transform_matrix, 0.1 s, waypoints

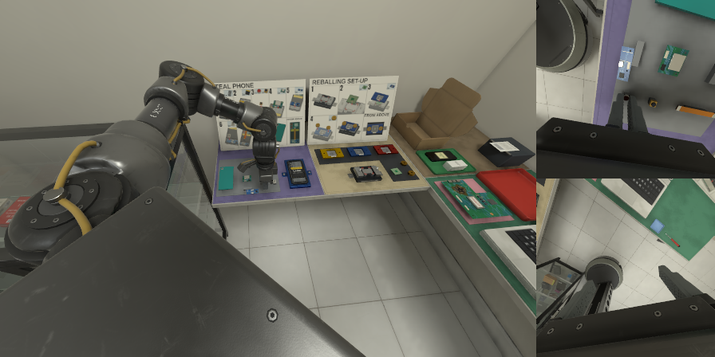R 461 -433 1228, 0 0 -100, 0 -100 0, 110. L 479 340 773, 0 0 -100, 74 68 0, 9. Base. Head 37 51. Camera 111 46 1390, 50 38 -77, 60 -80 0
right matrix: 1.000 -0.001 0.000 0.461 -0.001 -1.000 0.000 -0.433 0.000 0.000 -1.000 1.228; gripper: 0.110
left matrix: -0.678 0.735 -0.002 0.479 0.735 0.678 -0.001 0.340 0.001 -0.002 -1.000 0.773; gripper: 0.009
base: 0.000 0.000 0.000
head: 0.649 0.885

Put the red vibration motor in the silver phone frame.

right matrix: 1.000 -0.001 0.000 0.461 -0.001 -1.000 0.000 -0.434 0.000 0.000 -1.000 1.228
left matrix: -0.678 0.735 -0.005 0.480 0.735 0.678 0.004 0.339 0.006 -0.001 -1.000 0.783; gripper: 0.008
base: 0.001 0.000 0.000
head: 0.631 0.880
